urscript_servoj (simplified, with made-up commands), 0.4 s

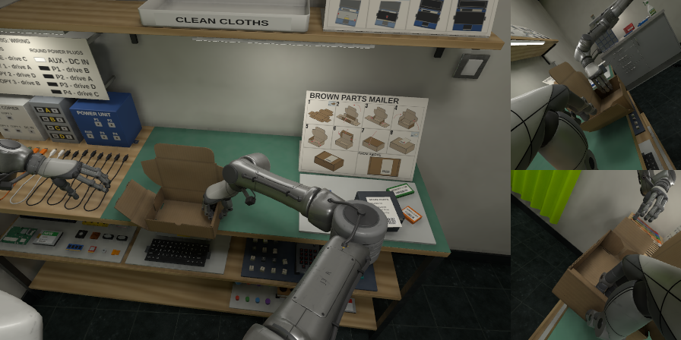R joints 71 49 -73 95 109 -53 -45, 634 -86 874, 0 2 -100, -9 100 2, 4, tips 18 45 130, 25 66 135, 7 65 135, -11 62 132. L joints 70 77 -97 80 -7 57 71, 622 318 950, 5 -37 -93, -14 92 -38, 104, tips 9 10 133, 25 -112 135, 7 -112 135, -11 -110 132. Torso joints 691. Base. Camera 54 -270 1661, 71 8 -70, 11 -99 0
right: servoj([1.2461, 0.8562, -1.2729, 1.6655, 1.9073, -0.9320, -0.7891])
right: rq_move(246)
right: set_thumb([0.018, 0.045, 0.130])
right: set_index([0.025, 0.066, 0.135])
right: set_middle([0.007, 0.065, 0.135])
right: set_ring([-0.011, 0.062, 0.132])
left: servoj([1.2241, 1.3442, -1.6926, 1.3983, -0.1198, 0.9971, 1.2404])
left: rq_move(0)
left: set_thumb([0.009, 0.010, 0.133])
left: set_index([0.025, -0.112, 0.135])
left: set_middle([0.007, -0.112, 0.135])
left: set_ring([-0.011, -0.110, 0.132])
set_torso([0.691])
set_base([0.000, 0.000, 0.0000])

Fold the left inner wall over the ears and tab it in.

right: servoj([1.2458, 0.8543, -1.2747, 1.6642, 1.9044, -0.9307, -0.7891])
right: rq_move(255)
right: set_thumb([0.018, 0.067, 0.120])
right: set_index([0.023, 0.052, 0.130])
right: set_middle([0.006, 0.059, 0.132])
right: set_ring([-0.011, 0.057, 0.130])
left: servoj([1.2346, 1.3227, -1.6907, 1.3766, -0.1250, 1.0270, 1.2329])
left: rq_move(46)
left: set_thumb([0.011, -0.001, 0.133])
left: set_index([0.025, -0.102, 0.135])
left: set_middle([0.007, -0.097, 0.135])
left: set_ring([-0.011, -0.098, 0.131])
set_base([0.000, 0.000, -0.0005])
